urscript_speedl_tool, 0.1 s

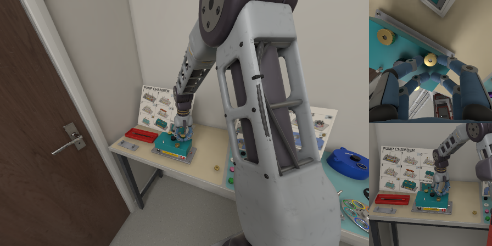R -6 442 535, 0 100 0, 99 0 15, 25, tips 18 -20 146, 18 21 147, -18 7 142, -18 -9 143. Base. Head -18 33. Camera 541, 0 54 84, 100 0 0

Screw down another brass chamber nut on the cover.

speedl(in_tool([0.007, 0.021, 0.000, 0.00, 0.00, -1.17]), a=5)
rq_move(192)
set_thumb([0.000, 0.000, 0.000])
set_index([0.000, 0.000, 0.000])
set_middle([0.000, 0.037, 0.009])
set_ring([0.000, -0.038, 0.009])
set_base([0.000, 0.000, 0.00])
set_head([0.00, 0.00])
